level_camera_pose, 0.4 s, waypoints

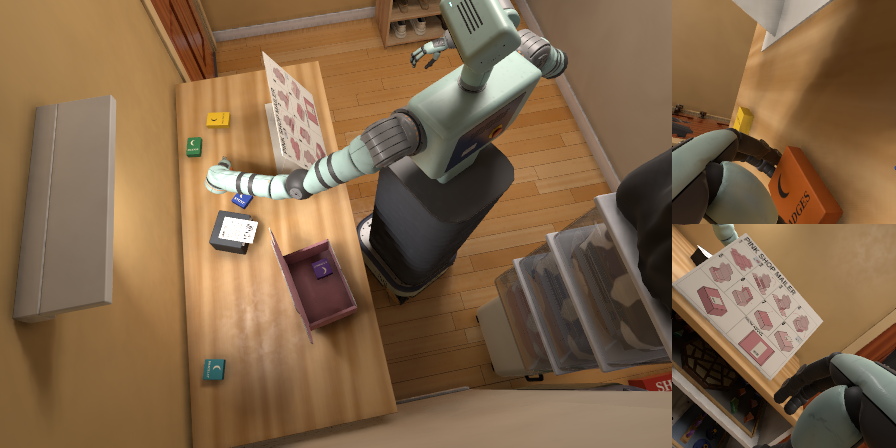R 279 1130 1074, -35 94 -5, -93 -35 -12, 39, tips 13 14 104, 18 65 105, 3 65 105. L -440 1285 721, -37 93 7, -10 4 -99, 66, tips 13 -3 105, 18 -81 106, 3 -81 105. Base. Camera 1300, -2 93 38, 100 2 0
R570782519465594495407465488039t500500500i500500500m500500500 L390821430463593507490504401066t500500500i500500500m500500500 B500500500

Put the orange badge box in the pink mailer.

R570782518 L407795419463593507490504401051t500491501i500506501m500505500
